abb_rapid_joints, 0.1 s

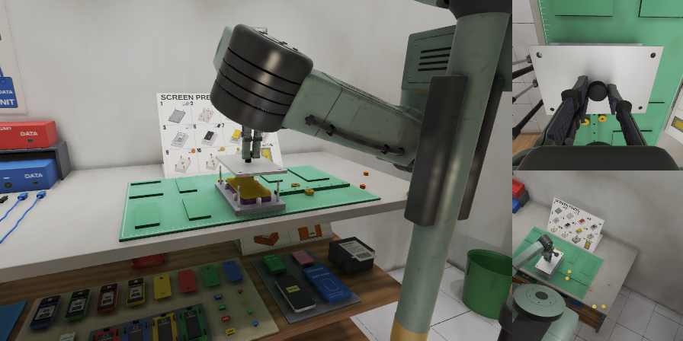R joints -101 105 67 118 68 101 66, 532 245 137, 3 2 -100, 100 3 3, 29. Torso joints 592. Base. Camera -124 464 284, 90 -33 -28, -34 -94 1
MoveAbsJ [-101.2,104.6,67.4,118.4,67.5,100.9,66.2], vmax, fine, tool0;
g_MoveTo 28.7;
Set_torso [591.8];
Set_base [0.0,0.0,0.0];

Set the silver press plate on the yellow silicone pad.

MoveAbsJ [-101.8,104.1,67.8,119.0,68.4,100.6,66.6], vmax, fine, tool0;
g_MoveTo 11.6;
Set_base [0.1,0.2,0.0];
